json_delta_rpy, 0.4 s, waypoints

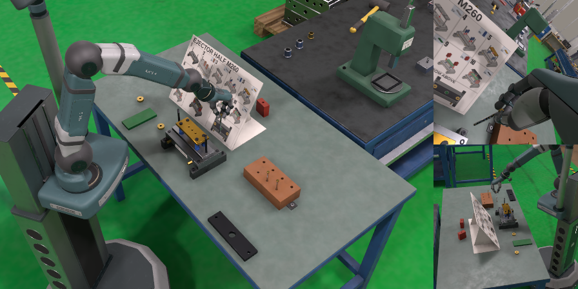R 409 386 240, 1 0 -100, 69 73 1, 2, tips 15 39 125, 24 56 126, 6 55 126. Base. Camera 809 -815 1411, -23 65 -72, 95 32 -1

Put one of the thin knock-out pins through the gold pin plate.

{"arm": {"position": {"x": -120.3, "y": 9.1, "z": 30.4}, "rotation": {"roll": 0.2, "pitch": 0.1, "yaw": 11.5}, "grip": 0.00, "thumb": {"thumb_x": 0.1, "thumb_y": 3.5, "thumb_z": -1.2}, "index": {"index_x": -0.6, "index_y": -1.4, "index_z": -0.6}, "middle": {"middle_x": -0.1, "middle_y": -2.1, "middle_z": -0.8}}}
